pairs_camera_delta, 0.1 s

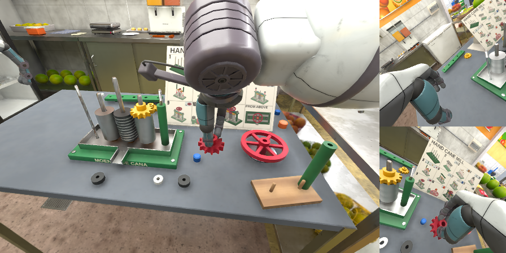R 52 23 413, 0 81 58, 34 -55 77, 17, tips 22 41 152, 34 75 154, 9 80 154. L -534 -126 488, 0 80 60, -38 55 -74, 62, tips 21 -17 153, 34 -99 155, 9 -99 154. Base. Head 7 36. Camera 399, 0 -81 -59

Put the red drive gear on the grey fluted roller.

R: position x=-27 y=-43 z=-16 rotation rx=+0.0 ry=-1.6 rz=-1.2 grip=-15 thumb thumb_x=+2 thumb_y=+20 thumb_z=-6 index index_x=-2 index_y=-11 index_z=-3 middle middle_x=-1 middle_y=-10 middle_z=-3 | L: position x=+0 y=+0 z=+0 thumb thumb_x=+0 thumb_y=+0 thumb_z=+0 index index_x=+0 index_y=+0 index_z=+0 middle middle_x=+0 middle_y=-1 middle_z=+0 | base forward=+0 left=+0 turn_left=+0.0 | head pan=+0.2 tilt=+0.0
